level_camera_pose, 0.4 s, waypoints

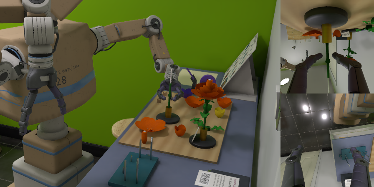R -238 415 851, 0 100 0, 50 0 87, 126, tips 0 -74 146, 0 74 147. L 142 549 1362, -13 16 -98, 99 0 -13, 26, tips 0 22 146, 0 -21 147. Base. Camera 651, 1 36 93, 100 -4 0
R441604463500600500550500587126t500500500i500500500 L536637590487516402599500487026t500500500i500500500 B500500500

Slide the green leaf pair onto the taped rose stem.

L537635600487516402599500487026t500501500
